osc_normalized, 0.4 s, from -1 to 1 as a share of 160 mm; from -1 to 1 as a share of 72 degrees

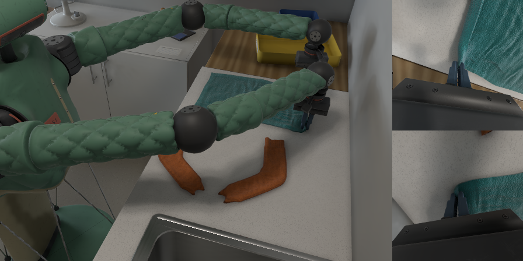R 976 168 15, 0 -1 -100, -98 19 0, 5. L 993 386 58, 0 -1 -100, -100 0 0, 4. Base. Camera 684 -832 840, -7 74 -66, 99 11 2

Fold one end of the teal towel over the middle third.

[0.000, 0.000, 0.000, 0.000, 0.000, 0.000, 0.92, 0.097, 0.054, -0.045, 0.004, 0.002, -0.125, 1.00, 0.000, 0.000, 0.000]
